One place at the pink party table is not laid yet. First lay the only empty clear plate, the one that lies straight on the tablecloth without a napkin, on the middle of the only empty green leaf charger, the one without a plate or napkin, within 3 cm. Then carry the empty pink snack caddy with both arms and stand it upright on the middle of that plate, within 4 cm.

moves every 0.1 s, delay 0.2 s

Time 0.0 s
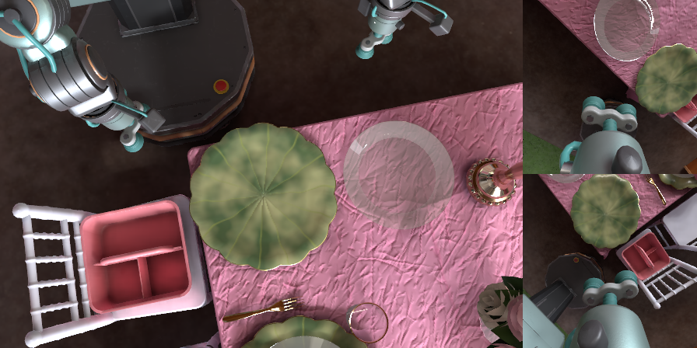C578 R449674303515599496481499402040e375602336 L549693348499599489424492436040e485607355

hold
R498500500500501499500 L501502498499494500500
R494501499500502498500 L503505495496484501500
R491502497500503497500 L505509492493473502500
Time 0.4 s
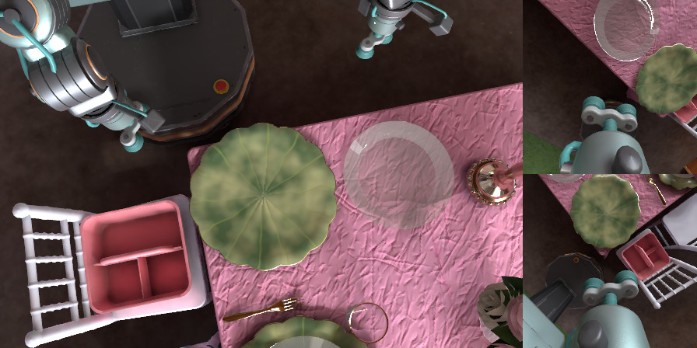C578 R449674303516599496480499402040e374602336 L549693348499599488426492433040e485607355

R489502497500503496500 L508512489491464504500
R488503497500504496500 L509515487489457507500
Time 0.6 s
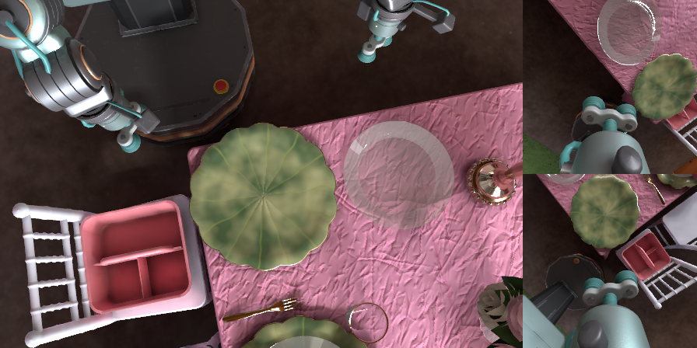C578 R447675303518598496478500402040e371603335 L550695346501599484439487422040e487607355

R486503496500504496500 L511517485486451510500e521501501
R485503495499505496500 L511518484485448514500e525502501
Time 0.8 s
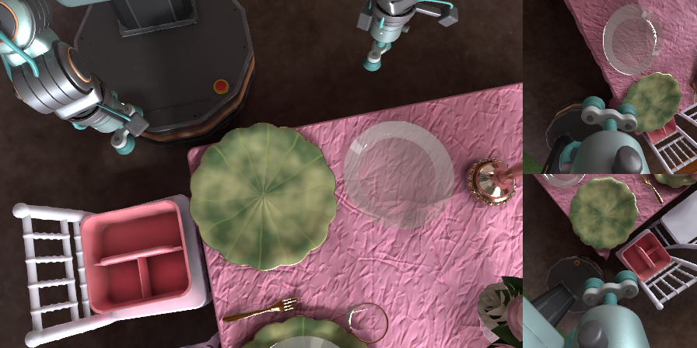C578 R445675302521598495476501403040e367603334 L552698343502597477466479408040e490606356

R484503496499505495500 L511519483484448517500e529503502
R484503496500505494500 L512519484484447521500e533503504
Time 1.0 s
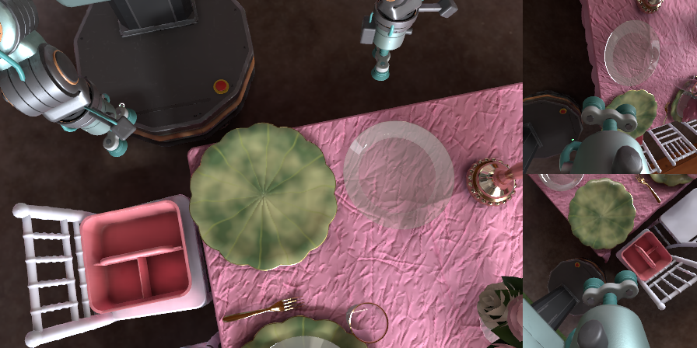C578 R441676301524597494473501404040e362604333 L554702340503594467504467406040e495607356

R484503496500505494500 L512519484485448524500e535505505
R483504495500505495500 L512519484486449527500e535507505
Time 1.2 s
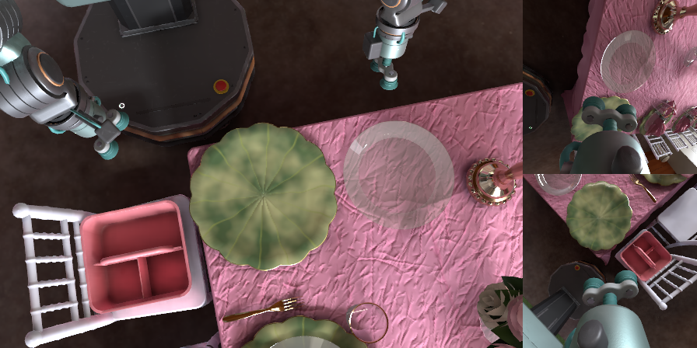C578 R438677300528596493469502405040e356605332 L556706336504591458544461419040e502608356

R483504495500505495500 L511520485488450530500
R483504495500506495500 L510520485489450532500
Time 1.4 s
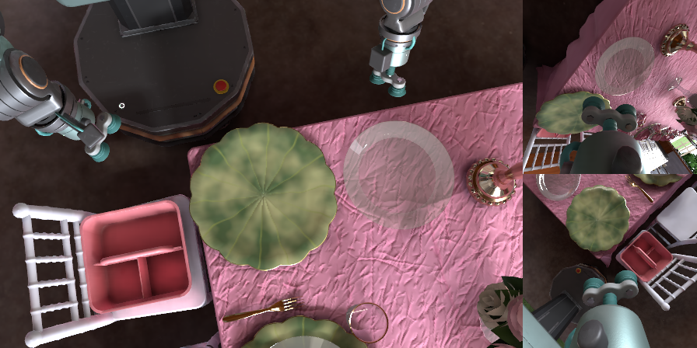C578 R435677299531595492466503406040e351607331 L559710332504587451576466445040e510609357

R483504496499506494500 L510519485491451533500
R483503496499505494500 L510519486493452534500
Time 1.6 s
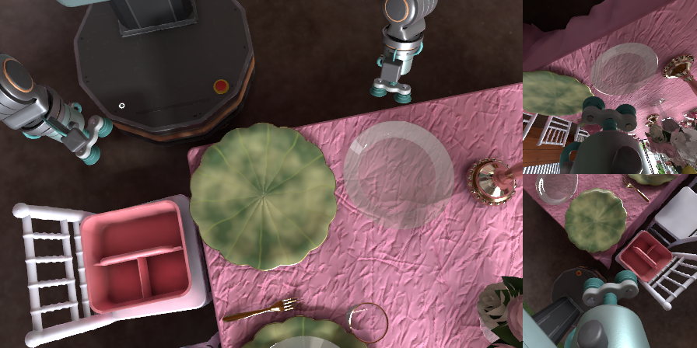C578 R431678298534593490462504408040e346608331 L561715329503584445596483479040e517611359

R484503495500505495500 L509520487495453535500
R484503495500505495500 L509520487496453536500e525514504
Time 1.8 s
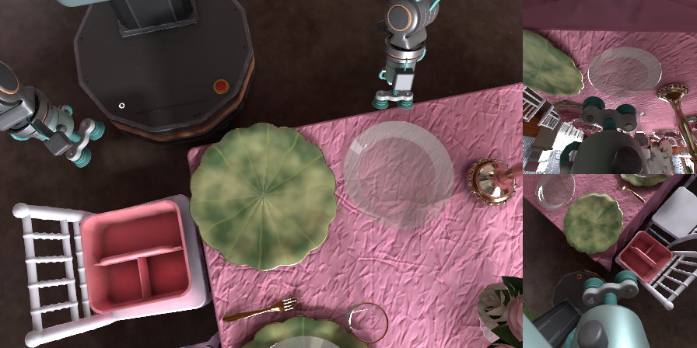C578 R428679298538592488459505409040e340610331 L563718326502581442599507514040e523613360

R484504495500505495500 L510520487497452537500e523514504
R483504495500506494500 L509519488498452537500
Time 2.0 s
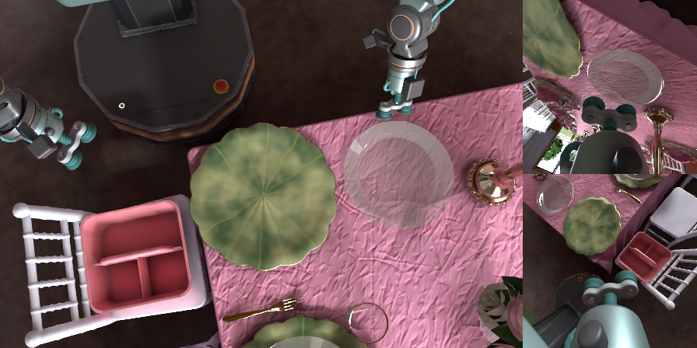C578 R424680297541590487456507411040e335612331 L565723323501580440584532544040e529616361

R483504496500506494500 L508519489499453536500
R483503496499505495500 L508519488499453536500
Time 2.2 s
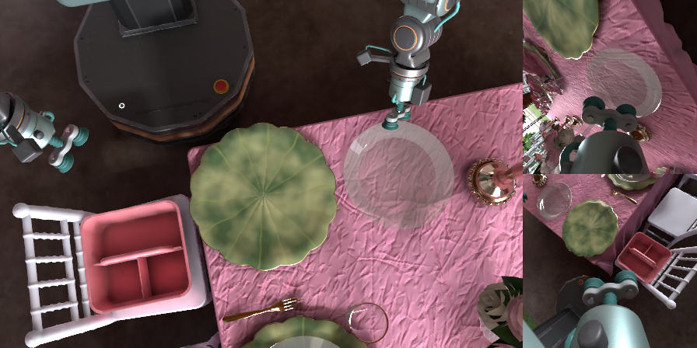C578 R421681295544588485453509412040e330615332 L567727320500580440552551568040e534619362

R483503496499505495500 L508520488500453536500
R484503495500505495500 L508520488500453536500
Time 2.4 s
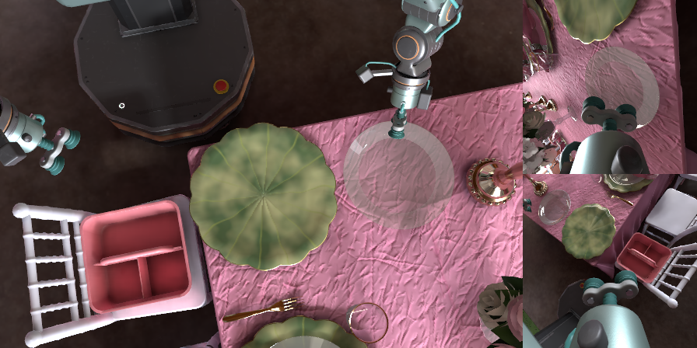C578 R417681295547586483450510414040e325617332 L569731318500580440512560579040e538622364

R485504496500505495500 L508519489501452536500
R486504496500504496500 L508519489501453536500e520517509
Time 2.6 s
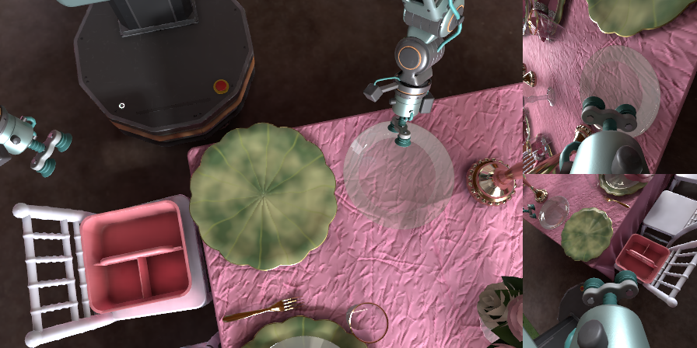C578 R414682294550584481447512416040e320619333 L570735315499580440470557576040e543625366

R487503497500504496500 L508518489500455534500e519518509
R489502497499504496500 L507517490501459530500
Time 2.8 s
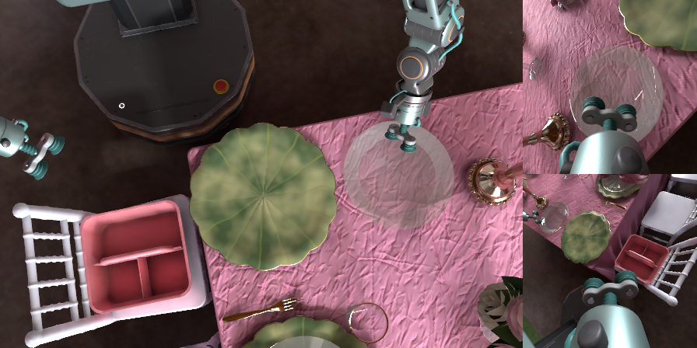C578 R411683293552583479445514418040e317622334 L572739313499580441433543560040e547629368

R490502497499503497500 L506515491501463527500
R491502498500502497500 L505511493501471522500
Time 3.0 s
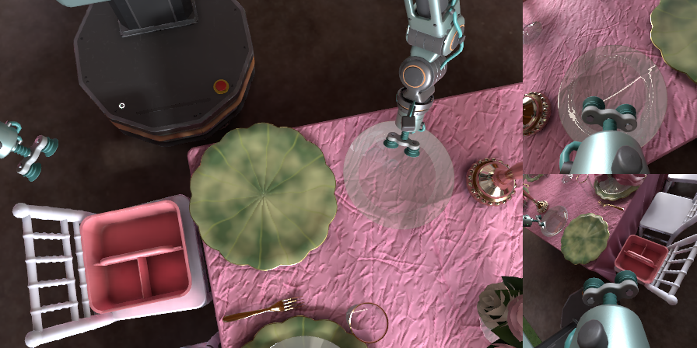C578 R409683292554581477443515419040e313624335 L574743310498581441410525536040e551633370

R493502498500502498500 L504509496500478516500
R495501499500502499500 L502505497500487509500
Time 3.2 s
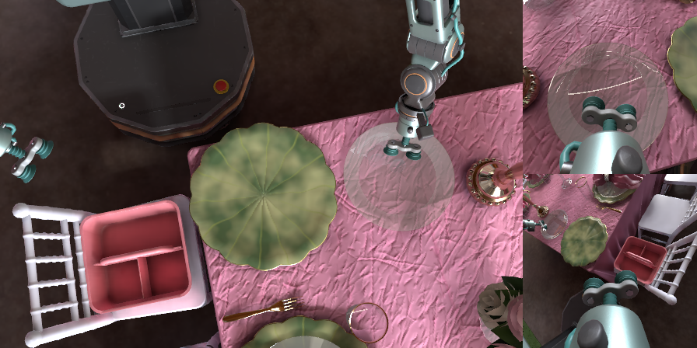C578 R407684292555580476442517420040e311626336 L575746309498581441402509515040e554636372

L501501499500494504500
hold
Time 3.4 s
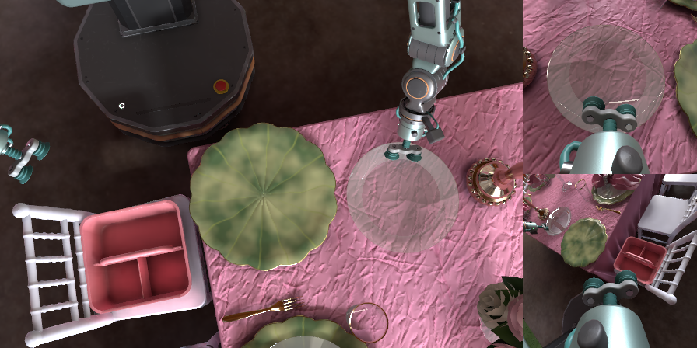C578 R406684292556579475441517421040e310627337 L575747308498581441400501504040e556637373

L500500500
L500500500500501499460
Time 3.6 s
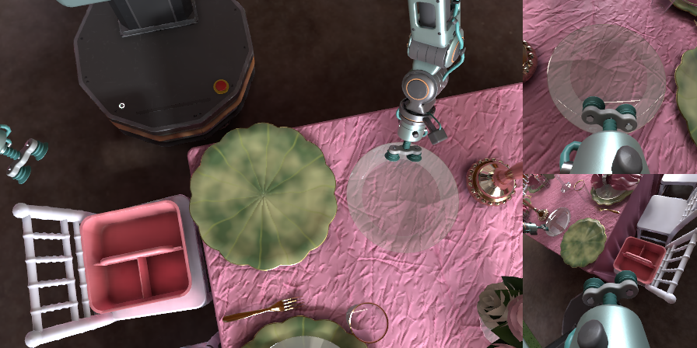C578 R405684292556579475441517421040e309627337 L575747308498581441400499503040e556637373

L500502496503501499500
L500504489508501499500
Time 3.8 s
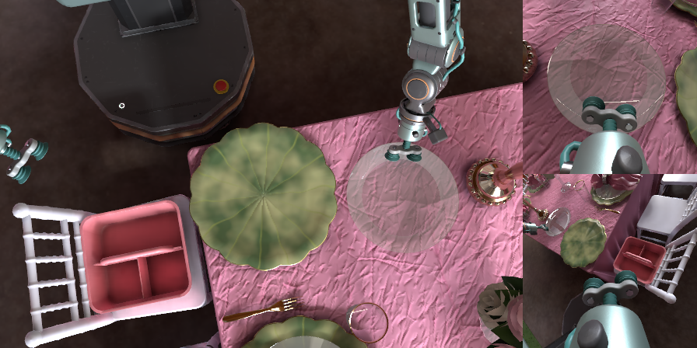C578 R406684292556579475441517421040e310627337 L575747308498581441400500503040e556638373

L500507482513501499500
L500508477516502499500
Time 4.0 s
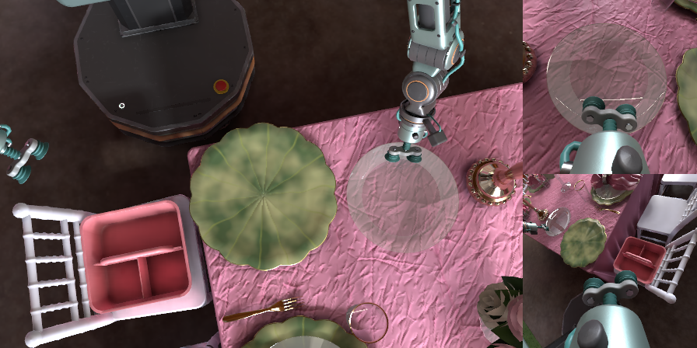C578 R406684292556579475441517421040e310626337 L575748306498584445400500504000e554638370

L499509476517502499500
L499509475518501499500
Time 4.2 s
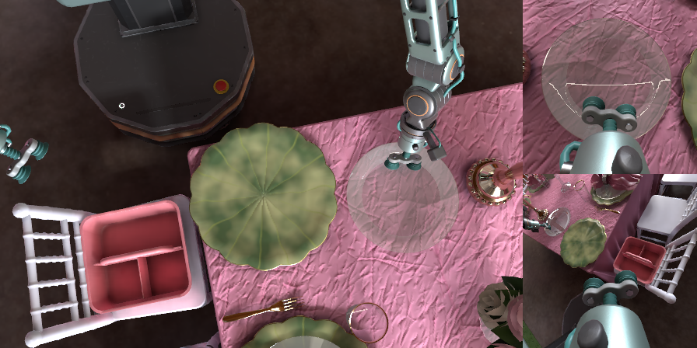C578 R406684292556579475441517421040e310626337 L575750301498589455400500505000e550639363

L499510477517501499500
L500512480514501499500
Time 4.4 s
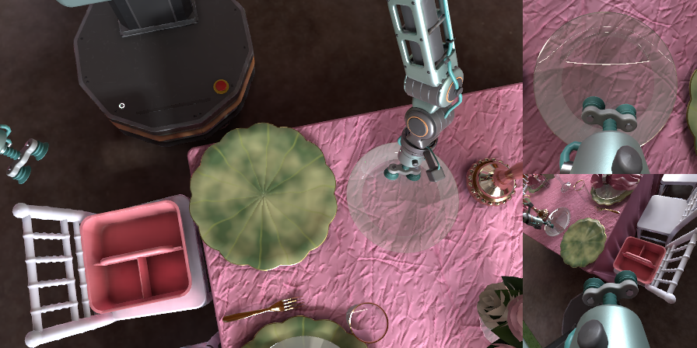C578 R406684292556579475441517421040e310626337 L575752296498594467400500507000e545643356

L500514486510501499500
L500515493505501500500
